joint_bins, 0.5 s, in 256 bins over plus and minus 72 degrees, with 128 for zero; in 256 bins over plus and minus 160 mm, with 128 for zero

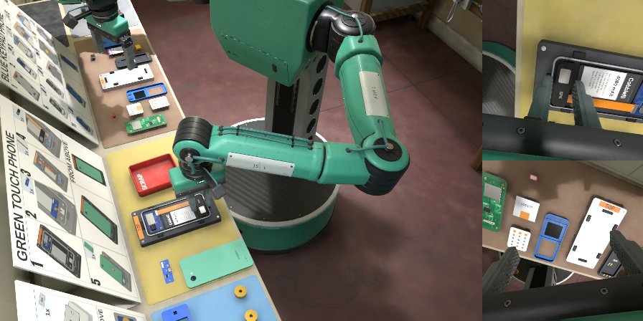R joints 84 53 -57 125 -76 115 -106, 437 -245 946, 0 0 -100, 0 -100 0, 110. L joints 85 40 -79 98 88 -98 118, 603 192 834, -1 0 -100, 86 -50 0, 25. Torso joints 455. Base. Camera 1032 636 1680, -52 -40 -75, -61 79 1

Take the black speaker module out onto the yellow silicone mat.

128 128 128 128 128 128 128 255 128 128 128 128 128 128 128 0 128 128 128 128
